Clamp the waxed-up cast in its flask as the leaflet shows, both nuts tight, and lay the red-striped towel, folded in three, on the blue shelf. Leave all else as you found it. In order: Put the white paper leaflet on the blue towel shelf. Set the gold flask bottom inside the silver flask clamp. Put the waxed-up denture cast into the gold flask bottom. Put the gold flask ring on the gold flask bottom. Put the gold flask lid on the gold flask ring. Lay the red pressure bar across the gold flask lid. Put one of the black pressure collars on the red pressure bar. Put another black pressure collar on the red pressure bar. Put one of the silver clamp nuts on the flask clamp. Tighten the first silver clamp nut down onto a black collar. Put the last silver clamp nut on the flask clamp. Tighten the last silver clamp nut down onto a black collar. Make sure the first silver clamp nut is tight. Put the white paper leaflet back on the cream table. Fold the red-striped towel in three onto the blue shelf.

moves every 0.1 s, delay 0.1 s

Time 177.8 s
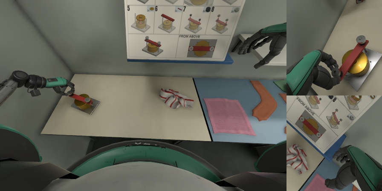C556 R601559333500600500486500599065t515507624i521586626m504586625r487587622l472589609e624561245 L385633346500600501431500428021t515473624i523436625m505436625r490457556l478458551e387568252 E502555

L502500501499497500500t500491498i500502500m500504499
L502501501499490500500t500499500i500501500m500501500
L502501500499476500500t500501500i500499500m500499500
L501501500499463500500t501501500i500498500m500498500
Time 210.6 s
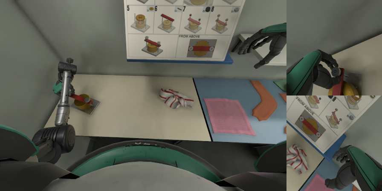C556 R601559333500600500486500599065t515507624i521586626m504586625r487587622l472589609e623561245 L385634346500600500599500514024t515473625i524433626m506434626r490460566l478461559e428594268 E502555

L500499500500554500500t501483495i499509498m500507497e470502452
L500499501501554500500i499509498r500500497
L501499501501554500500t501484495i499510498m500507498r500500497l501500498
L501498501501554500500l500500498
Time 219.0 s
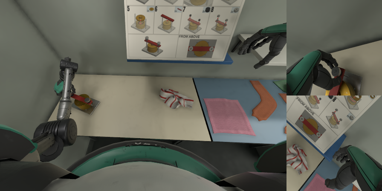C556 R601559333500600500486500599065t515507624i521586626m504586625r487587622l472589609e623561245 L385635346500600500592500539028t515475625i524432625m507431625r490459566l479461560e429591273 E502555

L500499499500525500500t500495500i499505500m500504500e487510474
L499499500500542500500t500494498i499503499m500502499
L500500499500552500500t501479493i498510497m499509497r500500497l501499498
L500499499500554500500t503465485i498517494m499515493l501500497
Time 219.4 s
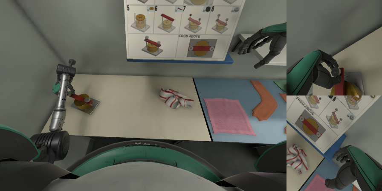C556 R601559333500600500486500599065t515507624i521586626m504586625r487587622l472589609e623561245 L385634346500600499600500497023t516473625i524435626m507434625r490459566l479461560e424594263 E502555

L500499500501554500500t503461482i497520493m499518492r500500497e466494454
L500499500501554500500m499518492r500500497l501500497
L500498500501554500500m499518492r500500497
L500498500500554500500i497520493r500500497l501500497
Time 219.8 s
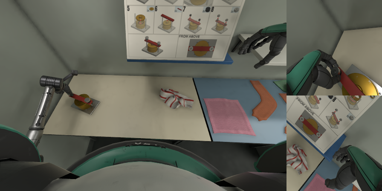C556 R601559333500600500486500599065t515507624i521586626m504586625r487587622l472589609e624561245 L385635346500600499568500427019t517469624i523435625m505435625r490459562l479461556e411593245 E502555

L500498500500554499500t502463482r500500497l500500498
L500498500501554499500
L500498501501553499500i498520492r500499497l500500498e472471509
L500498501501551499500
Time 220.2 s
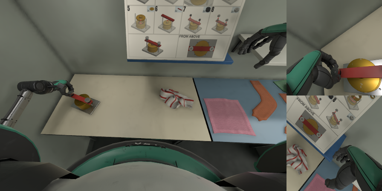C556 R601559333500600500486500599065t515507624i521586626m504586625r487587622l472589609e624561245 L385635346499600499497499400019t517469624i523436625m505435625r491460559l479461554e395581239 E502555

L500498501501535499500
L501497502501515500500t501463482i497518493r499499498l500499499
hold
hold
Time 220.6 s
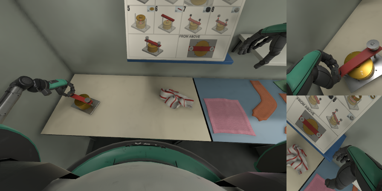C556 R601559333500600500486500599065t515507624i521586626m504586625r487587622l472589609e624561245 L385635346499600500458499409019t518470624i524437625m505436624r490458557l479460552e391576245 E502555

Lt499476491i498511496m501511495
L501498501t500496499i500502499m500502499r500500501
Lt500501500i500499500m500499500
L501498501t500501500i500498500m499498500
Lt500500499i500498500m500498500l500501500
Lt500500499i500497500m500497500
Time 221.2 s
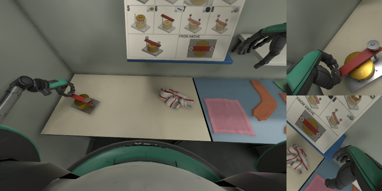C556 R601559333500600500486500599065t515507624i521586626m504586625r487587622l472589609e624561245 L385634346500600500458500409024t518474625i525436625m505434625r490458557l479460552e391576245 E502555

Lt499506499i500493500m500493500r500500502l500500502
Lt498508500i499493501m501493501r500502503l500500503
Li499494500m501496500r500501506
Lt498502500m501499500l501501505
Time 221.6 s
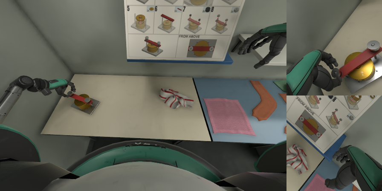C556 R601559333500600500486500599065t515507624i521586626m504586625r487587622l472589609e624561245 L385634346500600500458500409035t517478624i524429625m505428625r490459559l478460553e391576245 E502555

Lt499499500i500499500m501500500r500500504
Ll501500504
L501496500r500500502
L502486499
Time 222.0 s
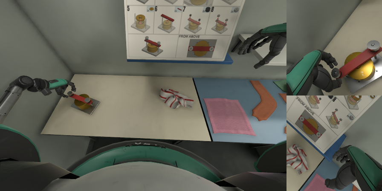C556 R601559333500600500486500599065t515507624i521586626m504586625r487587622l472589609e624561245 L385634346500600500458500409039t515480624i524427625m506427625r490460564l479461558e391576245 E502555

L512479495500502500500
L533483487500504500500
L551491480500506500500
L560498476500507499500
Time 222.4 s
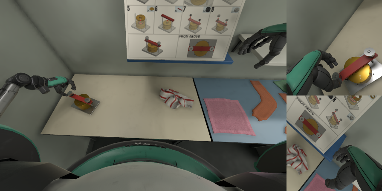C556 R601559333500600500486500599065t515507624i521586626m504586625r487587622l472589609e624561245 L391628344499600500456500410038t515480624i524427625m506427625r490460566l479461559e389574241 E502555

L555500478500506499500
L541502484499505499500
L526502490
L512501496500502500500
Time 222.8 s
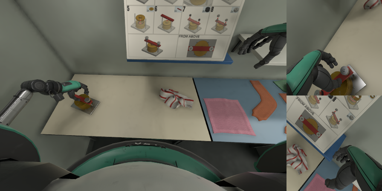C556 R601559333500600500486500599065t515507624i521586626m504586625r487587622l472589609e623561245 L413628335500600500448500415038t515480624i524427625m506427625r490460566l479461559e390575233 E502555

L503500499500501500500
hold
hold
L499507499
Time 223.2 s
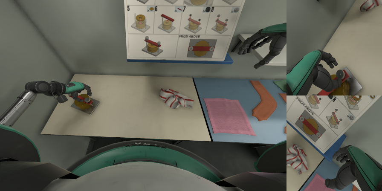C556 R601559333500600500486500599065t515507624i521586626m504586625r487587622l472589609e624561245 L416628334500600500447500415038t515480624i524427625m506427625r490460566l479461559e391576232 E502555

L499513499t500493499i499504499m500503499
L499516499t500499500i500502500m500502500
L499514500t500494499i500503499m500503499
L500508499t501486497i500507499m500507498r500500497l500500498
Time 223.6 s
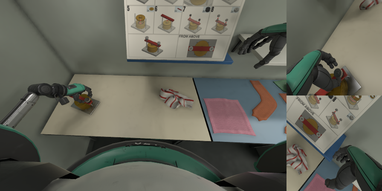C556 R601559333500600500486500599065t515507624i521586626m504586625r487587622l472589609e624561245 L416632334500600500447500415033t515476624i523429625m506429625r490460566l479461559e392577232 E502555

Lt500498500i500501500m500501500r500500501l499500500
L500500500t500493499i499503500m500503500r500500499l500500499
Lt500505502i500496501m500496502r500500502l500500501
Lt500504501i500500501m500500501
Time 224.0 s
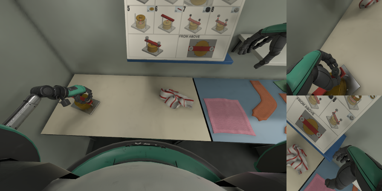C556 R601559333500600500486500599065t515507624i521586626m504586625r487587622l472589609e624561245 L416634334500600500447500415026t515473623i523432625m506432624r490460565l478461559e392577232 E502555

L500499501500501500500i501503501m500503501
L500500500500503500500t500501500
L500500500500512500500i500506500m500505500
L500500500500521500500i500507500m500505500
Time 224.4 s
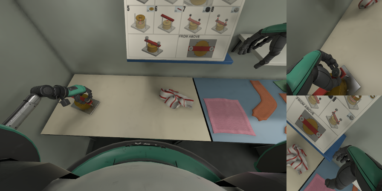C556 R601559333500600500486500599065t515507624i521586626m504586625r487587622l472589609e623561245 L416634334500600500445500416028t515477624i524434626m506434625r490460566l478461559e392577232 E502555

L500499500500525500500t500498500i500502500m500501500
L499500499500526500500t501484496i499509497m500506497r500500499l501500499
L499500499500527500500t503469489i497516493m499513493r500500497l501500497
L500500499500525500500t504462483i496522491m499518491
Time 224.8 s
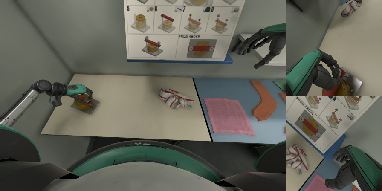C556 R601559333500600500486500599065t515507624i521586626m504586625r487587622l472589609e624561245 L416634334500600500421500439023t515474624i524436626m506437625r490460566l479461559e390575239 E502555

L500499499499516500500t503464484i496522491r500500497
Lt501464484i496523491m500517492r500500497l501500498
Lt499464484l501499498
Lr500500497l500499498
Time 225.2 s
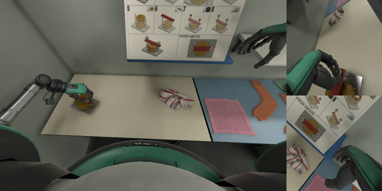C556 R601559333500600500486500599065t515507624i521586626m504586625r487587622l472589609e624561245 L416635334500600500409500460019t519471624i524436626m506439624r490460562l479461556e390575245 E502555

R500498500500501501500 Lt498472489i498518493m500512494
R501491507498504508500 Lt499490497i500506498m500504498r500500501l500501500
R503482516496508517500 Lt500501500i500499500m500499500l500501501
R506470527494513528500 Lt500501500i499499500m500499500
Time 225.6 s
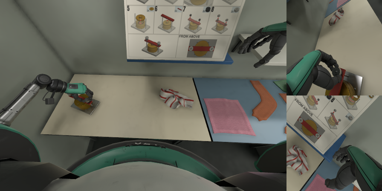C556 R601558335496600499488501599065t515507624i521586626m504586625r487587622l472589609e624560246 L416634334500600500409500459020t519472624i524435626m506438624r490460560l479460554e390575245 E502555

R508464532492517536500 L501498498t500502500i499499500m500499500
R507469522491519540500 L501490498t500502500i499499500m500499500
R505483505491520541500 L501480499498498498500t499505500i500494500m500495500r500500501l501500501
R504503484492519538500e491533484 L502475502491491492500t497507500i500493499m500491499r500500502l501500502
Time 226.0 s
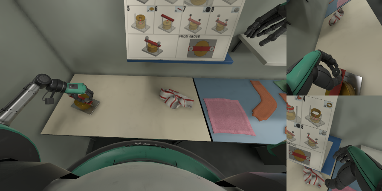C556 R602545345449586494509512599065t515507624i521586626m504586625r487587622l472589609e622555259 L416633334500600500408499460025t519474624i523433626m506435625r490460562l479461555e390574245 E502555

R503520468493517535500e485549469 L504475505484484486500t497505500m501492500l500500502
R502531459492517535500e473559460 L506477507479479482500t497502500r500500502l500500502
R501537452491518537500e459563455 L507477509475476479500r500500502l500500502
R501536454492516534500 L507478509473474477500r500500502
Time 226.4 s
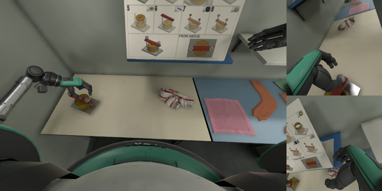C556 R602549335412547506523532592065t515507624i521586626m504586625r487587622l472589609e615573249 L418623335519596482419505442039t517480624i523427625m506427625r490460564l479461557e390574250 E502555

R500529464493512525500 L507479508472473476500l500500502
R499517478496507515500 L506479507472473476500l500500501
R499507490 L507479506472473477500
L508480505473473477500
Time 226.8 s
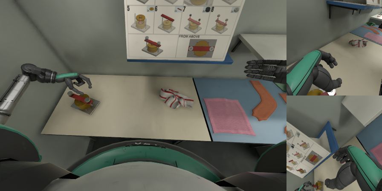C556 R602560321403512522525549583065t515507624i521586626m504586625r487587622l472589609e599590234 L423612338560571463449499414039t516480624i523426625m507427625r490460566l479461559e393576254 E502555

R500500500500499500500 L509480505473474477500
L510480504472474476500
R500500500 L510480503472473476500
L509482501475476479500
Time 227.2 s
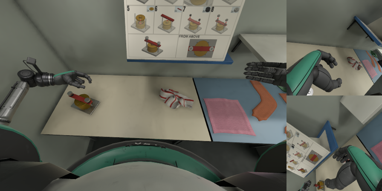C556 R602560320403510522524550583065t515507624i521586626m504586625r487587622l472589609e599591233 L428602340591530472480474406039t516480624i523426625m507427625r490460566l479461559e393578248 E502555

L507485500481481483500
L505490501487488489500
L502496501494494495500
hold
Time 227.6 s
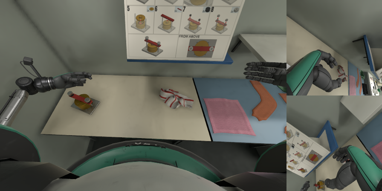C556 R602560320403510521524550583065t515507624i521586626m504586625r487587622l472589609e599591234 L431595342600502495497450414039t516480624i523426625m507427625r490460566l479461559e394580239 E502555

hold
hold
R500497500 L500498500
R500490500e502490497 L500491500e507499502
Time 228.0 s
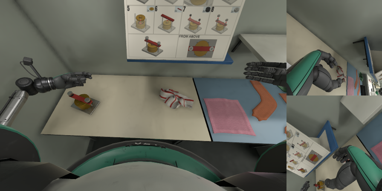C556 R602560320403510521524550583065t515507624i521586626m504586625r487587622l472589609e599591233 L431595342600500497497449414039t516480624i523426625m507427625r490460566l479461559e394580238 E502555

R500482500e504480495 L500482500e512495502
R500475499e504473495 L500474500e513489502
R500475499e504474496 L500474499e511486502
R500477500e503475496 L500477499e509485502
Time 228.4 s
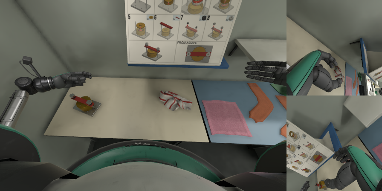C556 R602558321403510521524550583065t515507624i521586626m504586625r487587622l472589609e600591233 L431593343600500497497449414039t516480624i523426625m507427625r490460566l479461559e397585239 E502555

R500480500e502476496 L500480500e509486503
R500484500e500479496 L500485501e510487503
R500492501e499485496 L500492500e509492503
hold
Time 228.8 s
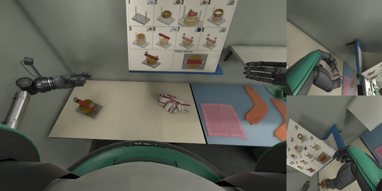C555 R602559322403510521524550584065t515507624i521586626m504586625r487587622l472589609e602590232 L431594344600500497497449414039t516480624i523426625m507427625r490460566l479461559e401588241 E502555

hold
hold
hold
hold
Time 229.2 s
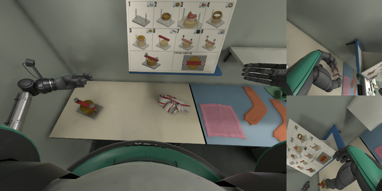C555 R602561322403510521524550583065t515507624i521586626m504586625r487587622l472589609e601589232 L431595343600500496497449414039t516480624i523426625m507427625r490460566l479461559e403588241 E502555

B495497500
B486492500
B475486500
B467482500
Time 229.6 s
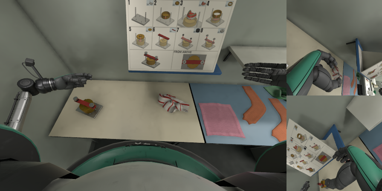C556 R602560322403511521524550583065t515507624i521586626m504586625r487587622l472589609e602589231 L431596343600500496497448414039t516480624i523426625m507427625r490460566l479461559e403588240 E502555

B462479500
B464480500
B471484500
B481490500
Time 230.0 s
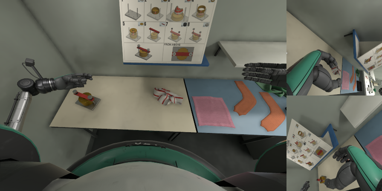C555 R601560322403510521524549584065t515507624i521586626m504586625r487587622l472589609e599589235 L431594344600501496497449414039t516480624i523426625m507427625r490460566l479461559e401588245 E502555

hold
hold
R497500505 L498502505
hold
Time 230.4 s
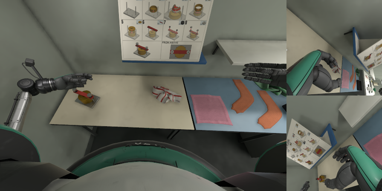C555 R602560322403510521524550583065t515507624i521586626m504586625r487587622l472589609e601589231 L431595343600500497497449414039t516480624i523426625m507427625r490460566l479461559e403588241 E502555

hold
hold
hold
hold
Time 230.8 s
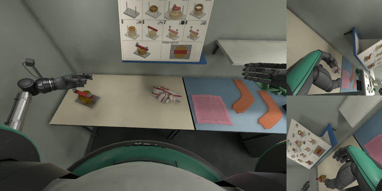C555 R602560322403510521524550584065t515507624i521586626m504586625r487587622l472589609e601589232 L431595344600500496497449414039t516480624i523426625m507427625r490460566l479461559e402588242 E502555

hold
E499497
E494479
E486449
